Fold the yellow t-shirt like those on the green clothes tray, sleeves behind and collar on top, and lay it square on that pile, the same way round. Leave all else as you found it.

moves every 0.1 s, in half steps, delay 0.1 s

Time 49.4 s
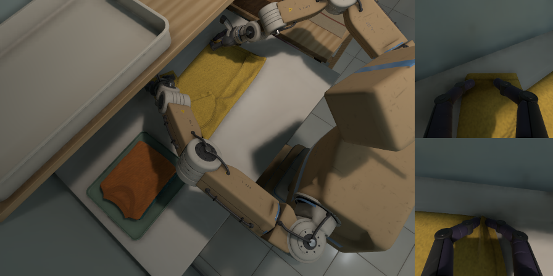C569 R494704436436564542555500583002t500488642i500507640e590636413 L441702390467565569590500543034t500526646i500475647e488644291

R501500496t500510497i500487495
R501502496t500507499i500491498
Rt500506499i500492498
R501504496t500505499i500492498
Rt500506498
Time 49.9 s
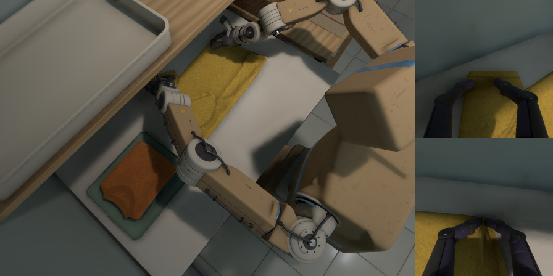C569 R494703436436564543555500583002t500490643i500508643e590636413 L441702390467565569590500543034t500526646i500475647e488644291

R499504496i500492498
Rt500507497i500489496
R499504496t500514494i500480491
Rt500517492i500476487
R499504496t500522488i500469481
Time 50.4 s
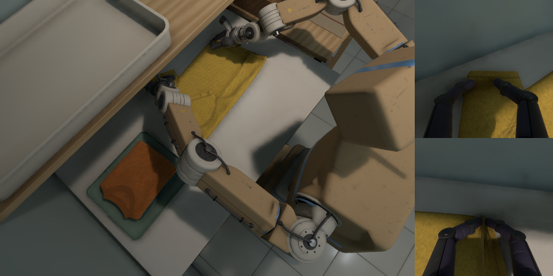C569 R494703435436564543555500583001t500490643i500508643e590636412 L441702390467565569590500543034t500526646i500475647e488644291

R500504494t500525485i500465476
Rt500527483i500463473
Rt500528482i500462472
R502504494
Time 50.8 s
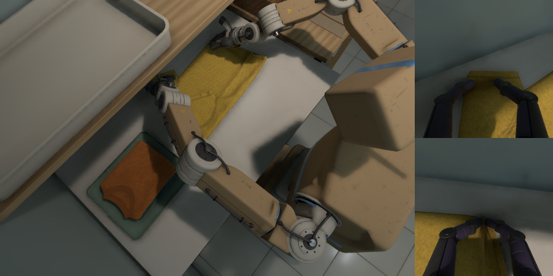C569 R493703435436564543555500583000t500491643i500508643e589636412 L441702390467565569590500543034t500526646i500475647e488644291

R500504494
hold
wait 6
L501498496
L501502496
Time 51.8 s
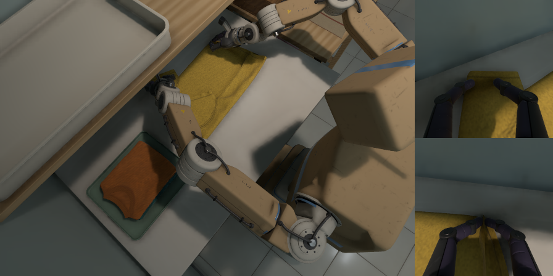C569 R493703435436564543555500583000t500491643i500508643e589636412 L441702389467564569590500543034t500526646i500475647e488644291

L503504497
L502504499
L502504499
L503506497
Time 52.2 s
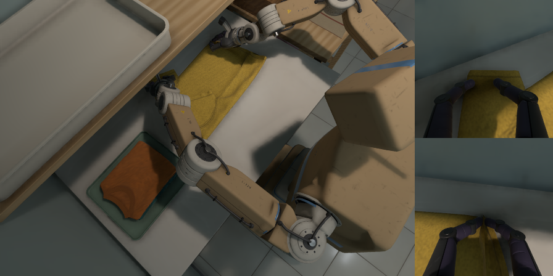C569 R493703435436564543555500583000t500491643i500508643e589636412 L440703390467564569590500543034t500526646i500475647e488644291

Li500499500
hold
L503506497
Lt500500501
Lt500497500i500505499
Lt500490497i500515495
Lt500483494i500525491
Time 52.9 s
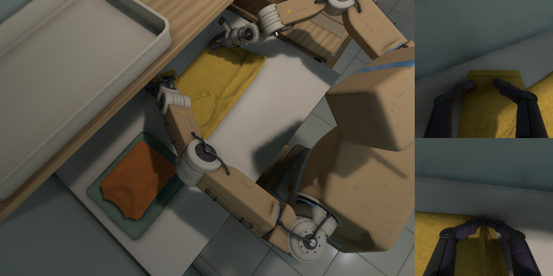C569 R493703435436564543555500583000t500491643i500508643e589636412 L441703390467564569590500543032t500525646i500476646e488645291

hold
Lt500490497i500513496
L501502496t500497501i500502502
L501504496t500500502i500498503
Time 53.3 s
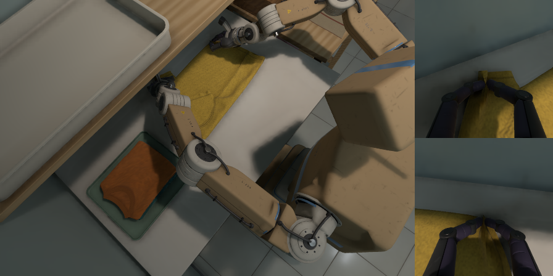C569 R493703435436564543555500583000t500491643i500508643e589636412 L441703390467564569590499543001t500512642i500495641e488645291

Lt500501502i500496503
Li500496503
Lt500502502i500496503
Li500496502
Lt500505502i500494502
Lt500507502i500490502
Lt500508502i500490502
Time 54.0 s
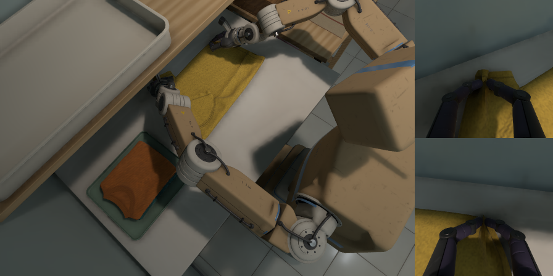C569 R493703435436564543555500583000t500491643i500508643e589636412 L440703390467564569590499543009t500514644i500488645e487645291

Lt500508502i500490502
L503506497t500507502i500491502
Lt500505502i500494502
Lt500502501i500497501
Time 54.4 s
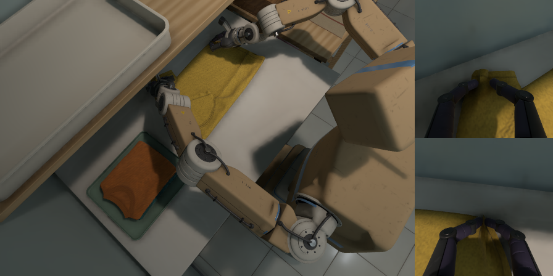C569 R493703435436564543555500583000t500491643i500508643e589636412 L440703390467564569590499543021t500519645i500482646e487645291

L503506497t500495499i500508498
Lt500489496i500516494
Lt500487495i500520492
Lt500491497i500513496
Li500506499
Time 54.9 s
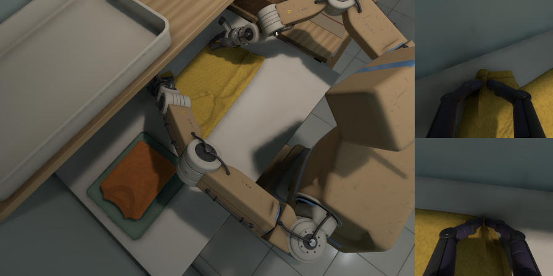C569 R493703435436564543555500583000t500491643i500508643e589636412 L441703390467564569590499543001t500511643i500493642e488645291

Lt500497500i500503500
L501504496t500494499i500507498
Lt500495499i500506498
L501506496t500490497i500512495
hold
Lt500485493i500520490
Lt500484493i500521489
Lt500478488i500530481
Lt500477487i500531480
Lt500472482i500537472
Lt500471481i500539471
Li500539470
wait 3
L501504496
hold
hold
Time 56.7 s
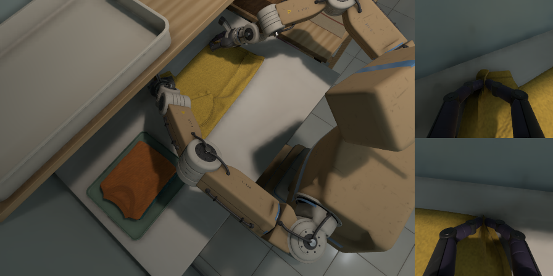C569 R493703435436564543555500583000t500491643i500508643e589636412 L441703390467564569590499543000t500509644i500493643e488645291

hold
R503502497 L504502493
R503500497 L507498491499496502500
R505498495500500500500 L509492490
R505496495 L512486489500496500500
R505492495502500501500 L513480489502494501500
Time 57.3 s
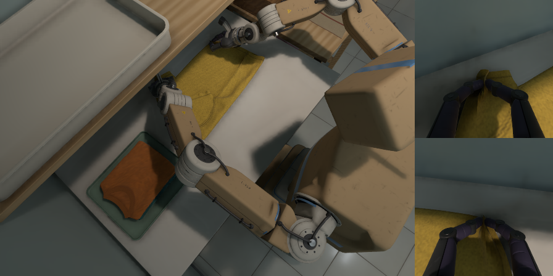C569 R493703434436564543555500583000t500491643i500508643e589636412 L442702389465564569589500545000t500509644i500493643e487642289

R506490493t500526484i500464475 L514480487501494502500
R508488494501500502500t500520488i500470482 L516478488501494502500
R507488496501500502500t500515493i500478489 L518476487501494502500
R508488494501500502500t500511495i500483493 L521474485501492502500
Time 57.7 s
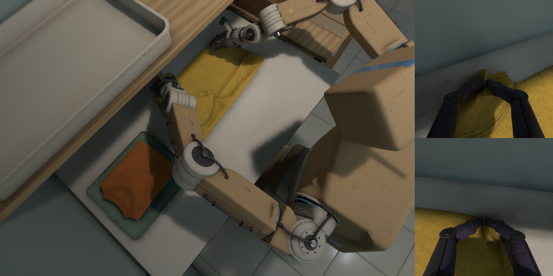C569 R494702434435562543555500583001t500491643i500508643e591635412 L444698386462563568587500549000t500509644i500493643e487638286

R508488494501500502500 L521474483502492501500
R508490494501500502500i500483492 L521474483502492501500
R508488494501500502500t500513494 L522474481501492502500
R509488492503500503500i500482492 L524476480501490502500
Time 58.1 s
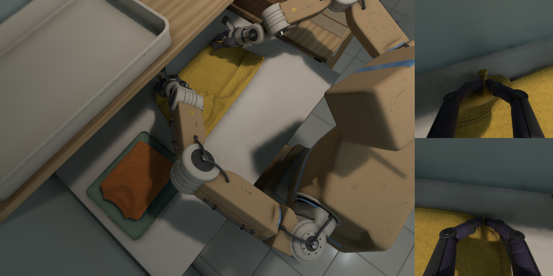C569 R495700433434561544555500583001t500490644i500508644e592633413 L449693383457561566584501554000t500509644i500493643e487632283

R509488490 L526474480503490503500
R510490493501500502500 L526476480503490503500
R510490493501500502500t500514494i500482491 L527476479501490502500
R511490491501500502500 L527480479501490502500
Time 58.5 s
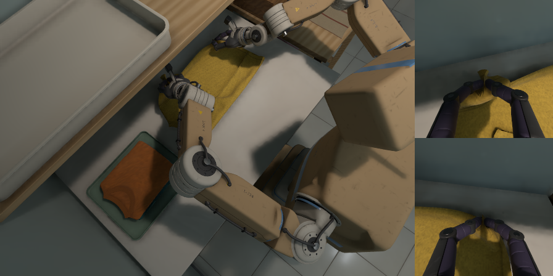C569 R497698431433559545555500583001t500489645i500507644e594632413 L454688379451559564580501560000t500509644i500493643e488628281

R511490491503500503500t500515493 L527482479503490503500
R510492493503500503500 L527486479501490502500
R509494492501500502500 L527488479501490502500
R509494490501500504500 L527492479501490502500
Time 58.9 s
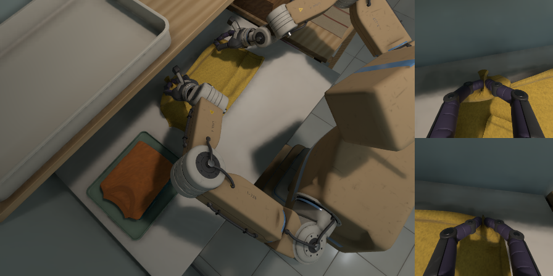C569 R499696430432557546555499583001t500490645i500507644e595631414 L459685374445557561575502566000t500509644i500493643e490624281

R511494491 L525494478503490503500
R511496491503500503500 L524498480503488503500
R509498490503500503500 L522502481501488502500
R509500492501500502500 L522506481501490502500
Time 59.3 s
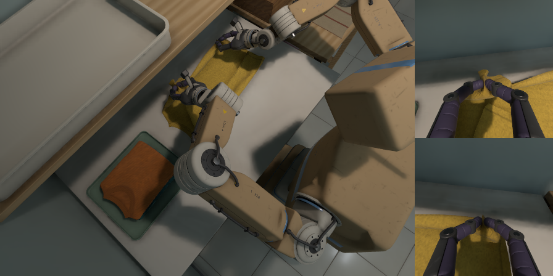C569 R501696428430554546555500583001t500490645i500507644e596631414 L464685370439554558570502571000t500509644i500493643e493622283

R510500493501500502500 L522506481501490502500
R509500492501500502500 L519508483501490502500
R509500492501500502500 L517510484503490503500
R506500493503500503500 L515514485503490503500
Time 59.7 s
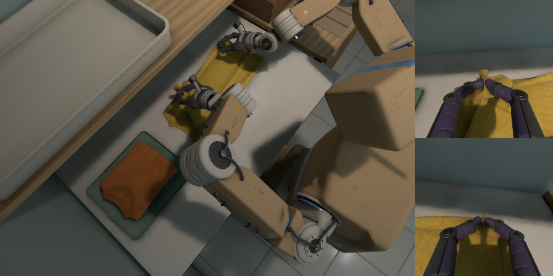C569 R502696427429553547555500583001t500490645i500507644e597631415 L468687367434552555565502576000t500509644i500493644e496622287

R506500493 L514514487501490502500
R506502493501500502500 L514516487501490502500e520504526
R506502493501500502500 L512514487501492502500e523500527
R505500495501500502500 L510514488501492502500e522500525
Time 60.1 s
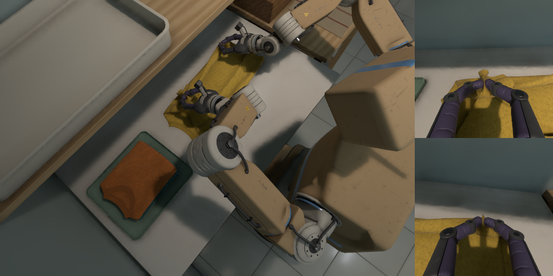C569 R504697426428551548555500583001t500490645i500507644e597632415 L470691364430550551559501580000t500509644i500493644e500622292

R506500493501500502500 L509512490501492502500e522502525
L509514492502492501500e521504523
R504500495501500502500 L506510493502494501500e519504520
R503500497 L506510493501494502500e518504518
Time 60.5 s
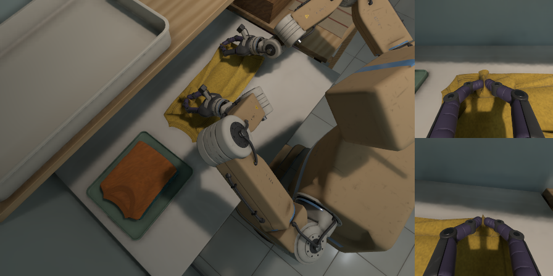C569 R504698425427549548555500583001t500489645i500507644e597632416 L472694363427548548555501583000t500509644i500493644e505622297

R503500497502500501500 L506508493e518504518
R503500497502500501500 L505508495502496501500e513506514
L504506495502496501500
hold
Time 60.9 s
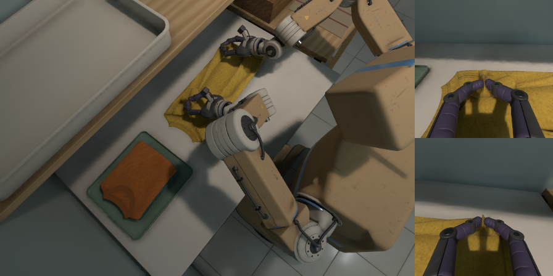C569 R505699425427548548555500584001t500489645i500507644e596633416 L473696362425547546552501585000t500509644i500493644e508623300

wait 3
Rt500512494i500484492 Lt500475485i500535475
Rt500502498i500497498 Lt500490494i500517490
Rt500489501i500512502 Lt500509501i500492501
Rt500485501i500518502 Lt500516502i500482503
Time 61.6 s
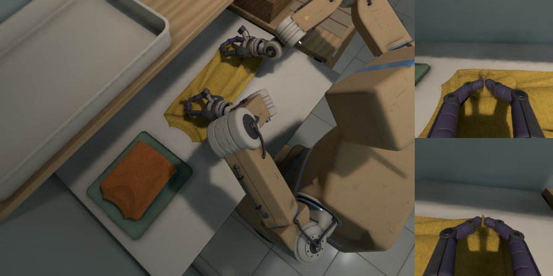C569 R505699425427548548555500584005t500487645i500508644e596633416 L473696362424547546552501585001t500511643i500493643e509623300

Rt500484501i500520502 Lt500518503i500478504
Rt500492500i500511501 Lt500512502i500484503
Rt500498500 Lt500504501i500494501
Rt500501500 Lt500499500
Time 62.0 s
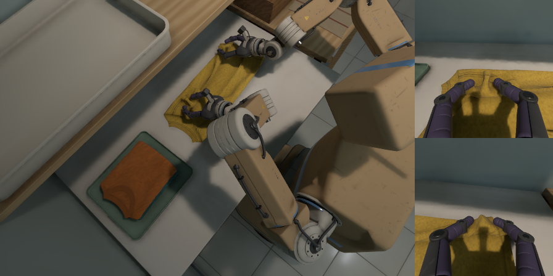C569 R505699425427548548555500584036t500474646i500526646e596633416 L473696362424547546552501585037t500527646i500474647e509623300

Rt500503499i500496499 Li500501500
Rt500507498i500489497
Rt500510498i500485496
Rt500498501i500503501
hold
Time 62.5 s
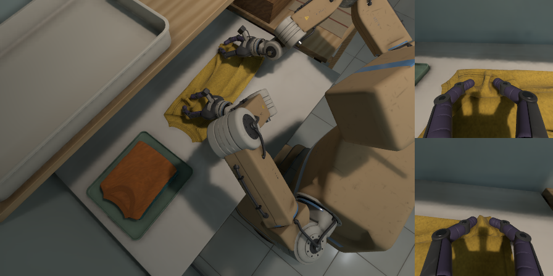C569 R505699425427548548555500584018t500481644i500515644e596633416 L473696362424547546552501585035t500526646i500474647e509623300

hold
hold
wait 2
L501496498
R501494496 L501494498499500498500
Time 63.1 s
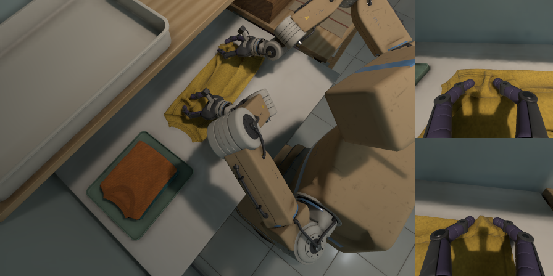C569 R505699425427548548555500584034t500474646i500525646e596633416 L473696362424547546552501585035t500526646i500475647e509623300

R501492498499500498500 L500492500
R498488499497500495500 L498488501497498495500
R498486501497500495500 L495486503496498493500
R496486501495500495500 L492486506496500493500
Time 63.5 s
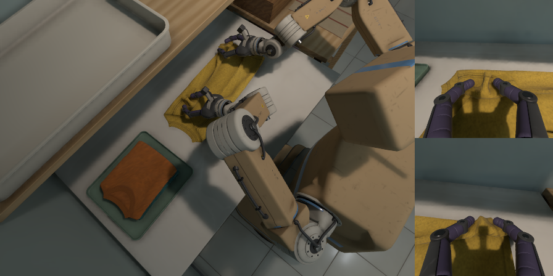C569 R504697425428550548555500584034t500474646i500525646e597631415 L472695362425550544551501586035t500526646i500475647e507621298

R493488502495500495500t500504500i500496500 L491486510496500493500t500495500i500506500
R493488504494500492500t500508498i500489497 L488486513496498491500
R492490506494500490500t500503500i500497500 L487488517495498488500t500495500
R490490507496500491500t500509497i500487496 L484490518494500490500t500493498i500511497
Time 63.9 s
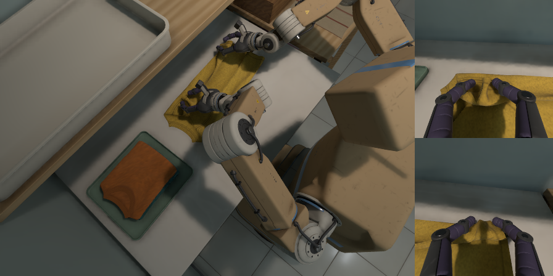C569 R503696426430555546555500584027t500478646i500522646e597630415 L470693365428555542551500586028t500522646i500478647e506621297

R489492509494500492500t500498501i500503502 L482494520494500490500t500498499i500503499
R490494507494500492500 L480498519495500488500t500501500i500499500
R491498508494500492500 L482500518495500488500t500502501i500496501
R492500506494500492500 L485504515494500490500
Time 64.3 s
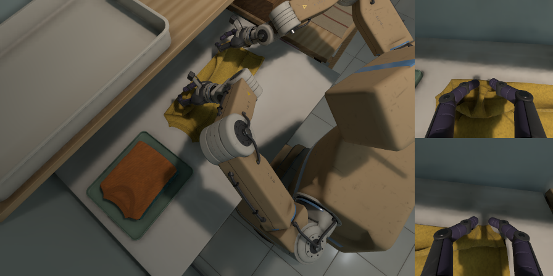C569 R501695429435562543555500584024t500479646i500519646e595630413 L466692370433564539550500586020t500519645i500483646e504622297

R493502504494500492500i500501500 L490506514496500491500
R495504503496500493500 L493508510496498491500
R499506502496500493500 L494512507496498493500
R502506501496500493500 L497514503496500493500
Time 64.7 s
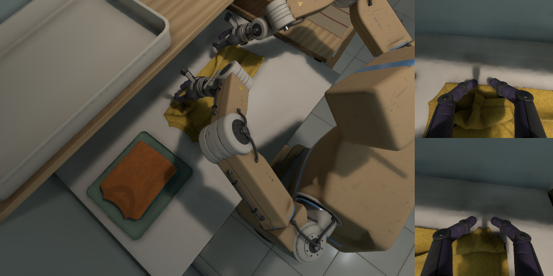C569 R499696430438567541555500584026t500478646i500521647e594630412 L464694373438569536550500587022t500519646i500481646e504624298

R502506499497500495500 L500514500496500493500
R503506497497500495500 L503512497497500495500
R505504497 L505508495499500496500
R508500494499500498500 L510502493
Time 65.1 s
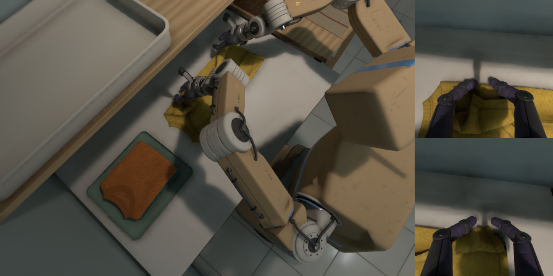C569 R500699430441571538555500584026t500478646i500521647e592631412 L464698374441574533549500587022t500519646i500481646e504627300

R511498491 L517500490
R512498489 L520498489
R513498489 L520498489
R513498489 L520498489
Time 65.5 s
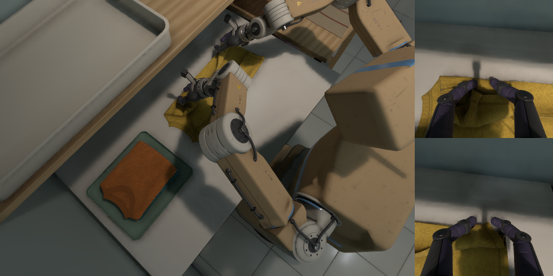C569 R502699429442572538555500584026t500478646i500521647e594630412 L467699372442574533549500587022t500519646i500481646e504626299

R513498491 L520498489
R513498491 L518498488
R513498491 L518496487
R513498489 L520496487
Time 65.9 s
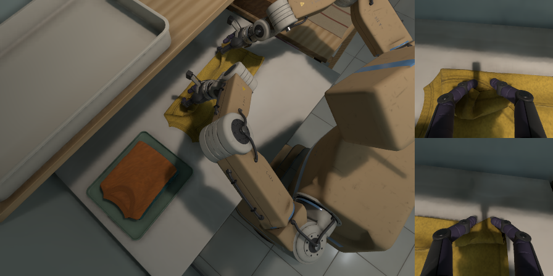C569 R504700427442572538555500584026t500478646i500521647e595629413 L471699370442574533549500587022t500519646i500481646e504624298

R513498489 L520498489
R513498491 L520498489
R511498491 L520498489
R513498489 L520498489
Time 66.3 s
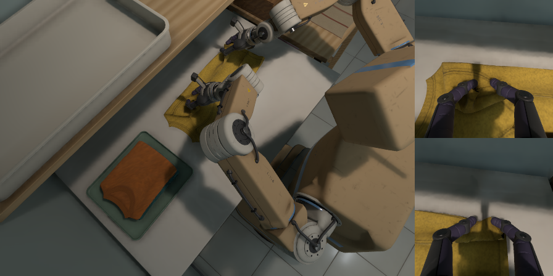C569 R507700425442572538555500584026t500478646i500521647e597629414 L475699368442574533549500587022t500519646i500481646e505623298

R513500489 L520498489
R513498491 L520498489498500499500
R513498489499500498500 L518498488499500498500
R513498489497500495500 L520498489499498498500
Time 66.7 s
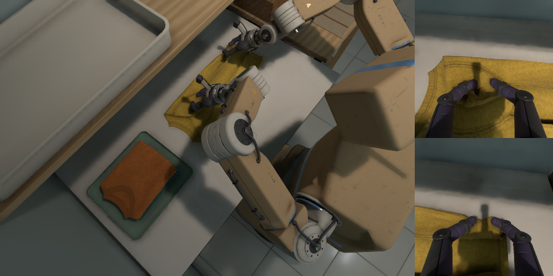C569 R509700424442572538555500584026t500478646i500521647e598628414 L479699366442575533550500587022t500519646i500481646e506622298

R513498489497500495500 L520498489499498498500
R513496489497500495500 L520498489497500497500
R513496491497500495500 L518498488497500495500
R513498491 L518498488
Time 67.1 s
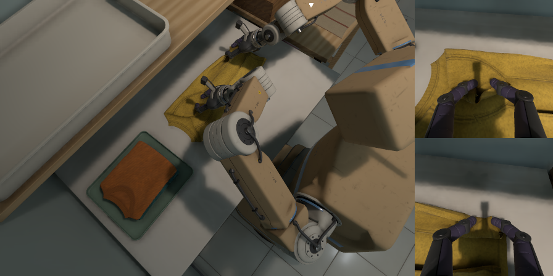C569 R512700422444575536555500584026t500478646i500521647e599627414 L483699364443576531549500587022t500519646i500481646e507621298

R515498490497500495500e501492496 L520498489499500498500
R515498490 L520498489499500498500e508492500
R513496491497500497500 L520496489499500496500e511488499
R513498491497500495500 L520496489499500496500e511488499
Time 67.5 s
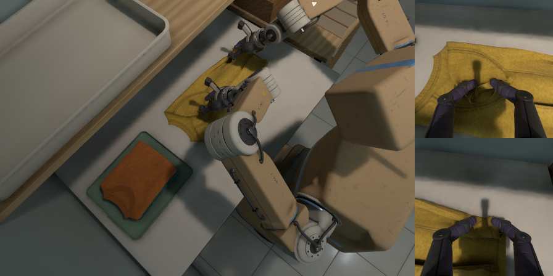C569 R515700420446577535555500584026t500478646i500521647e599626414 L487699363445578531549500587022t500519646i500481646e508620298

R513498489497500495500 L520498489497500497500e510492501
R512498489 L518498488497500497500e508494500
R513498489499500496500 L520498489
R513496489497500495500 L520498489499500498500
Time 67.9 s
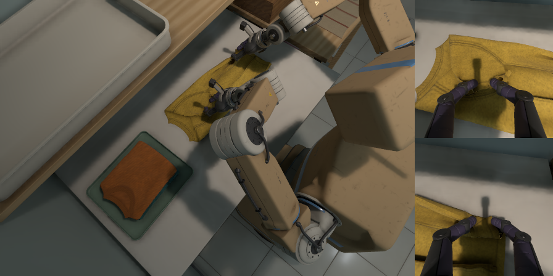C569 R518701419448579534555500584026t500478646i500521647e601625414 L491699360447580529549500587022t500519646i500481646e511617297

R513496489497500495500 L518496488499500496500
R510490493 L513490489
R508484494 L511484491e512484495
R508480494 L511482491e518480495
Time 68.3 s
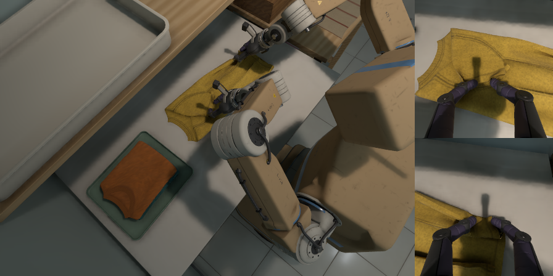C569 R520700417450581532555500584026t500478646i500521647e602623413 L495698359449581529549500587022t500519646i500481646e512615296

R509480492 L509480492e514482494
R507480491 L507480491
R506480493 L507480491
R504488495 L506488493
